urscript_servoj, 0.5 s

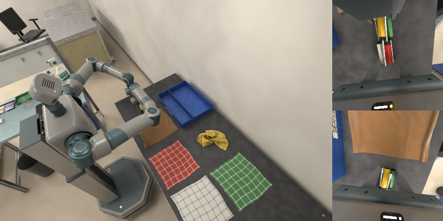R joints 74 -9 -92 82 74 -88 1, 499 196 42, 0 0 -100, -100 0 0, 54. L joints 77 61 -97 118 75 -77 -31, 501 336 42, 0 0 -100, -100 0 0, 52. Torso joints 750. Base. Camera 322 -797 1150, 23 60 -77, 85 -50 -13
servoj([1.2838, -0.1510, -1.6136, 1.4325, 1.2845, -1.5323, 0.0201]) # right
rq_move(147) # right
servoj([1.3420, 1.0590, -1.6900, 2.0521, 1.3160, -1.3399, -0.5385]) # left
rq_move(151) # left
set_torso([0.750])
set_base([0.000, 0.000, 0.0000])

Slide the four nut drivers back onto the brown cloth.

servoj([1.2908, -0.0248, -1.6068, 1.5770, 1.2828, -1.5428, 0.0380]) # right
rq_move(152) # right
servoj([1.3549, 0.9469, -1.6925, 2.0668, 1.3133, -1.3719, -0.4166]) # left
rq_move(155) # left
